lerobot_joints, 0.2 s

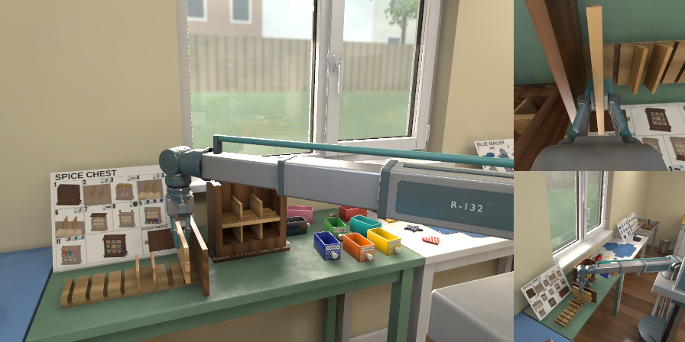R joints -42 90 188 188 0 -90 -139, 674 557 908, 0 0 -100, 0 100 0, 11. Torso joints 640. Base. Camera -250 652 1318, 92 -31 -23, -32 -95 0
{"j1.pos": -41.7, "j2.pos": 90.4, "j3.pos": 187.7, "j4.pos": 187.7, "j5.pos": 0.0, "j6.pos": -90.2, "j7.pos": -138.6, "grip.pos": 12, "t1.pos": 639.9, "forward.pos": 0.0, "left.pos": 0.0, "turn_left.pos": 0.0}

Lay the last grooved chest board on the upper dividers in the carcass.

{"j1.pos": -40.6, "j2.pos": 94.5, "j3.pos": 182.8, "j4.pos": 182.8, "j5.pos": 3.6, "j6.pos": -90.6, "j7.pos": -134.0, "grip.pos": 0, "t1.pos": 639.9, "forward.pos": 0.0, "left.pos": 0.0, "turn_left.pos": 0.0}
